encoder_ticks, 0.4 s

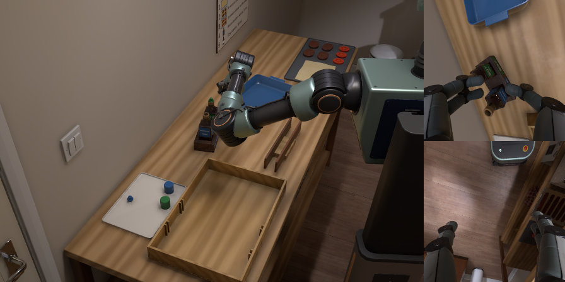R joints 26 -7 90 -7 -115 -90, 538 -197 119, 0 0 -100, 0 100 0, 126, tips 0 -75 146, 12 74 147, -12 74 147. L joints 7 56 103 43 -87 54, 512 517 187, 32 20 -93, -65 -66 -37, 32, tips 0 25 129, 12 -24 131, -12 -24 131. Torso joints 832. Base. Camera -1036 490 1229, 78 5 -63, 6 -100 0
2340,1970,3071,1970,734,1024,126,0,-75,146,12,74,147,-12,74,147,2126,2685,3216,2537,1057,2663,32,0,25,129,12,-24,131,-12,-24,131,832,0,0,2048

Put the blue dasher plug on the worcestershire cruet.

2336,1968,3079,1967,731,1023,126,0,-75,146,12,74,147,-12,74,147,2119,2695,3220,2545,1064,2670,32,0,25,129,12,-24,131,-12,-24,131,832,-67,32,2023
